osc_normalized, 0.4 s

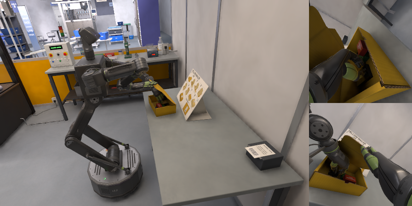R 395 -17 942, 58 -3 -81, 81 -7 58, 31, tips 55 104 74, 27 144 94, 4 155 100, -19 150 92, -41 123 85. L 502 29 815, 37 -14 -92, -8 98 -19, 13, tips 11 -33 124, 24 -61 125, 6 -61 125, -10 -40 66, -22 -39 60. Base. Camera 286 -1303 1530, 11 88 -47, 98 -16 -8

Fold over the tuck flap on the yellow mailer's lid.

[0.269, -0.006, -0.093, 0.001, 0.010, -0.002, 0.41, 0.000, 0.000, 0.000, 0.000, 0.007, 0.002, -0.001, -0.010, 0.007, 0.004, -0.014, 0.010, 0.002, -0.001, 0.003, 0.004, 0.000, -0.002, 0.000, 0.000, 0.000, 0.44, 0.023, 0.004, -0.001, 0.000, 0.000, 0.000, 0.000, 0.000, 0.000, 0.000, 0.000, 0.000, 0.000, 0.000, 0.000, 0.000, 0.000, 0.000]
